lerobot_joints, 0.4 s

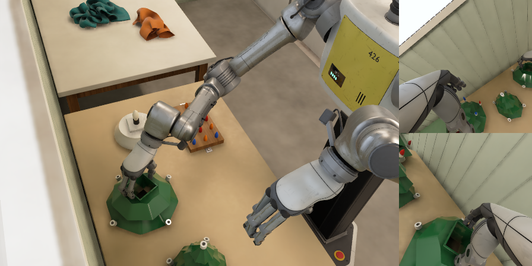R joints 39 19 -36 88 25 -70 23, 728 -83 101, 2 1 -100, 92 40 2, 68, tips 11 6 134, 26 91 135, 7 91 135, -11 44 69. L joints 77 87 -52 113 -98 77 -133, 563 301 441, 0 0 -100, -100 0 0, 104, tips 9 10 133, 25 -112 135, 6 -113 135, -11 -113 131. Torso joints 801. Base. Camera 875 543 1059, -31 -59 -75, -91 41 6
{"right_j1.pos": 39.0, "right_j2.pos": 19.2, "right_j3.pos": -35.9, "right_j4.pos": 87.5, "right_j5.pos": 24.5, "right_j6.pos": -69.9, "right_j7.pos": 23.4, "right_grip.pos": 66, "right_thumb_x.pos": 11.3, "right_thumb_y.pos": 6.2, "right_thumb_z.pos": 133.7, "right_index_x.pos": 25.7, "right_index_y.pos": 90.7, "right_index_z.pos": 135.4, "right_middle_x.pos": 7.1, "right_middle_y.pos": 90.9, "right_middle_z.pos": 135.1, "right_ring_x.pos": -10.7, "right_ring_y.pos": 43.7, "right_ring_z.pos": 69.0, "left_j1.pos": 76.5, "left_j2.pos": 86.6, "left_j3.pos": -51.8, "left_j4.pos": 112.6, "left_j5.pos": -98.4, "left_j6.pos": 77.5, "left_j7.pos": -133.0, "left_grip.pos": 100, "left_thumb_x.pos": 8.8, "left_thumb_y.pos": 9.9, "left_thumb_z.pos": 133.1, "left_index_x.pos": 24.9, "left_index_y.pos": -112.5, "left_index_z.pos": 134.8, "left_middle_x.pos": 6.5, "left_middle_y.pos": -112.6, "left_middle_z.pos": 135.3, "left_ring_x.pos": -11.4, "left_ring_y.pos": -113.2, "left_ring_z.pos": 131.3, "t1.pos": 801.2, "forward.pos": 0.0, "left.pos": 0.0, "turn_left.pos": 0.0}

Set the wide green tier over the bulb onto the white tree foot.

{"right_j1.pos": 39.1, "right_j2.pos": 19.2, "right_j3.pos": -35.8, "right_j4.pos": 87.7, "right_j5.pos": 24.5, "right_j6.pos": -69.9, "right_j7.pos": 23.4, "right_grip.pos": 51, "right_thumb_x.pos": 15.4, "right_thumb_y.pos": 53.3, "right_thumb_z.pos": 123.8, "right_index_x.pos": 23.7, "right_index_y.pos": 66.7, "right_index_z.pos": 132.4, "right_middle_x.pos": 6.1, "right_middle_y.pos": 68.9, "right_middle_z.pos": 130.1, "right_ring_x.pos": -10.7, "right_ring_y.pos": 43.7, "right_ring_z.pos": 65.1, "left_j1.pos": 76.5, "left_j2.pos": 86.6, "left_j3.pos": -51.8, "left_j4.pos": 112.6, "left_j5.pos": -98.4, "left_j6.pos": 77.4, "left_j7.pos": -133.0, "left_grip.pos": 100, "left_thumb_x.pos": 8.8, "left_thumb_y.pos": 9.9, "left_thumb_z.pos": 133.1, "left_index_x.pos": 24.9, "left_index_y.pos": -112.4, "left_index_z.pos": 134.9, "left_middle_x.pos": 6.5, "left_middle_y.pos": -112.6, "left_middle_z.pos": 135.3, "left_ring_x.pos": -11.4, "left_ring_y.pos": -113.2, "left_ring_z.pos": 131.3, "t1.pos": 801.1, "forward.pos": -0.1, "left.pos": 0.0, "turn_left.pos": 0.0}
